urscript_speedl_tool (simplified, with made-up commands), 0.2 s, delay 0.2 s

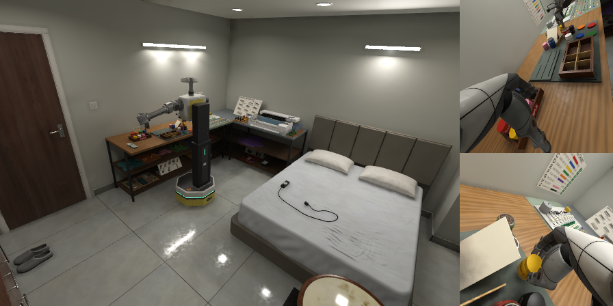R -648 1087 3261, 0 100 0, 16 0 99, 35, tips 14 24 134, 26 75 135, 7 75 135, -11 43 65. L -995 997 2658, 0 100 0, 9 0 -100, 104, tips 9 10 133, 25 -112 135, 6 -113 135, -11 -113 131. Base. Camera 1179, 2 43 90, 100 -5 0

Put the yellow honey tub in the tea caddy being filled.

right: speedl(in_tool([0.002, -0.121, -0.101, 0.00, 0.00, -0.29]), a=5)
right: rq_move(204)
right: set_thumb([0.000, 0.000, 0.000])
right: set_index([0.000, 0.000, 0.000])
right: set_middle([0.000, 0.000, 0.000])
right: set_ring([0.000, 0.003, -0.005])
left: speedl(in_tool([0.000, 0.000, 0.000, 0.00, 0.00, 0.00]), a=5)
left: rq_move(0)
left: set_thumb([0.000, 0.000, 0.000])
left: set_index([0.000, 0.000, 0.000])
left: set_middle([0.000, 0.000, 0.000])
left: set_ring([0.000, 0.000, 0.000])
set_base([0.000, 0.000, 0.00])
